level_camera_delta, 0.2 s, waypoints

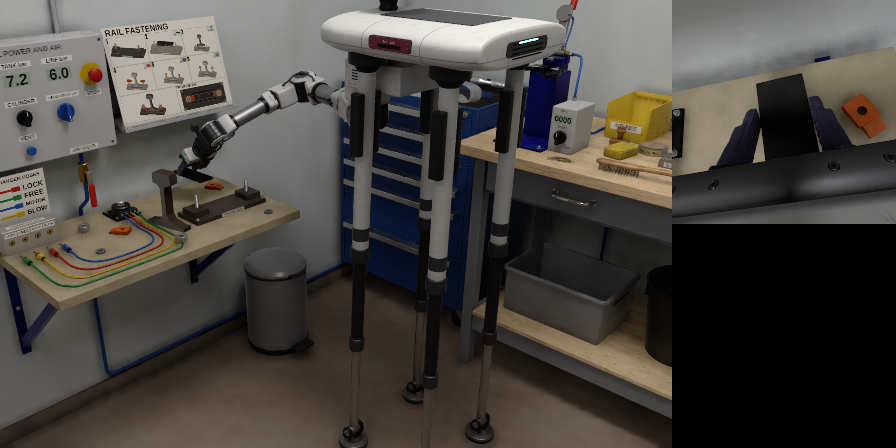R -504 781 2211, -52 71 47, 67 0 74, 53. Base. Camera 880, 0 41 91, 100 0 0

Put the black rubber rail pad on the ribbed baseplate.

R511481487500482500491 B500500500
